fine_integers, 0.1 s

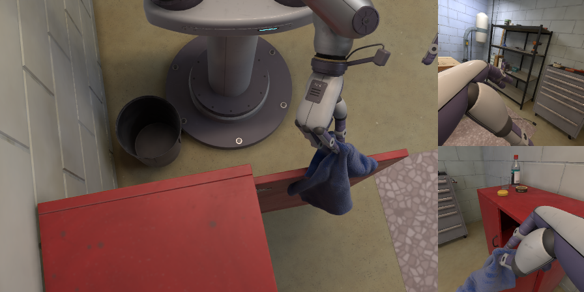R 501 163 970, 48 36 -80, 73 -67 13, 0, tips 20 35 137, 22 52 137, 5 32 78, -11 28 70. L 384 382 1093, 80 -5 -60, -29 -91 -31, 106, tips 17 12 136, 28 -115 137, 6 -116 138, -18 -116 134. Camera 706 -72 1818, -24 1 -97, 3 100 0
50132,16257,97047,-25941,-12016,-9369,0,2048,3472,13680,2246,5210,13708,550,3208,7846,-1102,2792,7035,38416,38203,109295,-26141,6087,-13199,10560,1655,1211,13575,2840,-11490,13726,550,-11561,13783,-1764,-11604,13378

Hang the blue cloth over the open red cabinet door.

46688,15763,93926,-26031,-12035,-9089,13,2126,7024,12175,2044,1889,11598,550,3231,7816,-1092,2798,7010,38398,38206,109302,-26139,6078,-13193,10560,1653,1208,13575,2840,-11489,13726,550,-11557,13784,-1765,-11606,13377
